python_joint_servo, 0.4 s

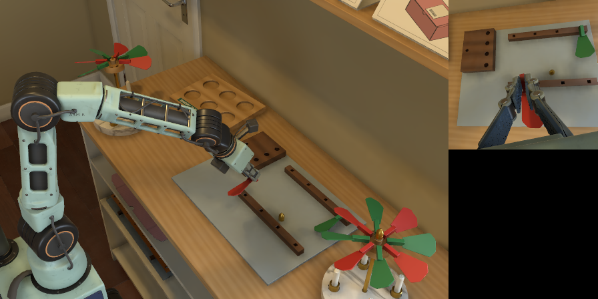R joints -9 4 -32 112 30 40 -53, 536 -113 1014, 52 10 -85, 20 -98 1, 9. Torso joints 242. Base. Camera -91 -937 2019, 41 62 -67, 83 -56 -2
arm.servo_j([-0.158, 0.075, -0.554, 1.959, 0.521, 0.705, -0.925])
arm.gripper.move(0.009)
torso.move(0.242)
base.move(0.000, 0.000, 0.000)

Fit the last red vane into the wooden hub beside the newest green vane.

arm.servo_j([-0.276, -0.005, -0.445, 1.931, 0.368, 0.761, -0.723])
arm.gripper.move(0.000)
